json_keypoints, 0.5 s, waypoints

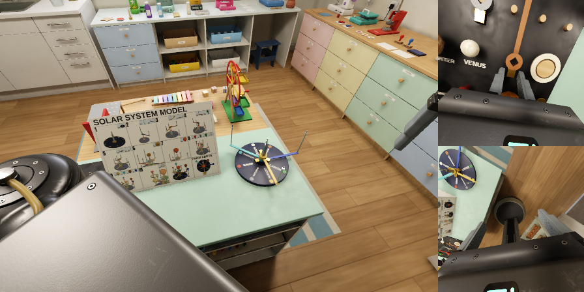R 441 -120 471, 0 0 -100, 0 -100 0, 110. L -25 593 24, 11 13 -99, 78 -62 0, 27. Base. Head 36 48. Camera 114 47 685, 54 39 -74, 59 -81 0
{"right": {"points": [441.3, -120.1, 591.2, 441.3, -55.1, 471.2, 441.3, -185.1, 471.2]}, "left": {"points": [-38.3, 577.5, 142.1, -6.9, 578.8, 23.9, -43.5, 608.1, 23.8]}, "base": [0.0, 0.0, 0.000], "head": [0.629, 0.839]}

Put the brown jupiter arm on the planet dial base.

{"right": {"points": [441.2, -120.2, 591.2, 441.2, -55.2, 471.2, 441.2, -185.2, 471.2]}, "left": {"points": [-38.5, 577.7, 148.3, -14.9, 585.0, 30.1, -35.7, 602.0, 30.0]}}
